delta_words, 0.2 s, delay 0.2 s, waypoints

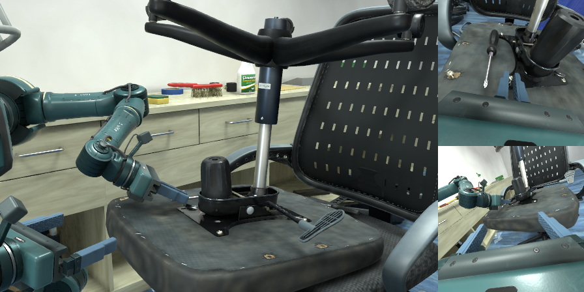R -219 279 620, 51 7 85, 84 13 -52, 110. L -86 321 902, 83 50 25, 29 1 -96, 10. Camera 988, 0 22 98, 100 1 0

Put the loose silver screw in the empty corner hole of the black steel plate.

R right 0 L down 4 tipaway 0 close 10
